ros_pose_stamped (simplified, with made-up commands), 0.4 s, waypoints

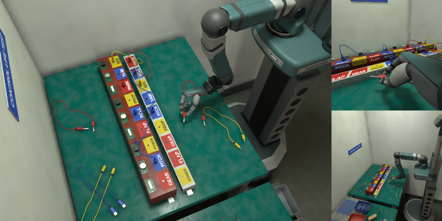R 508 62 67, 58 53 -62, 76 -62 18, 2, tips 14 34 125, 16 57 126, 7 44 66. Base. Camera 879 729 1226, -21 -51 -83, -92 38 0
pose: {position: {x: 0.5077, y: 0.0617, z: 0.0670}, orientation: {x: -0.794, y: -0.422, z: -0.423, w: 0.110}}
gripper: {position: 0.0020}
thumb: {thumb_x: 0.0144, thumb_y: 0.0339, thumb_z: 0.1249}
index: {index_x: 0.0158, index_y: 0.0575, index_z: 0.1260}
middle: {middle_x: 0.0067, middle_y: 0.0443, middle_z: 0.0655}
base: {forward: 0.0000, left: 0.0000, turn_left: 0.000}

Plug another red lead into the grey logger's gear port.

pose: {position: {x: 0.5364, y: 0.0844, z: 0.0950}, orientation: {x: -0.748, y: -0.578, z: -0.327, w: -0.003}}
gripper: {position: 0.0000}
thumb: {thumb_x: 0.0154, thumb_y: 0.0426, thumb_z: 0.1226}
index: {index_x: 0.0171, index_y: 0.0491, index_z: 0.1233}
middle: {middle_x: 0.0066, middle_y: 0.0443, middle_z: 0.0652}
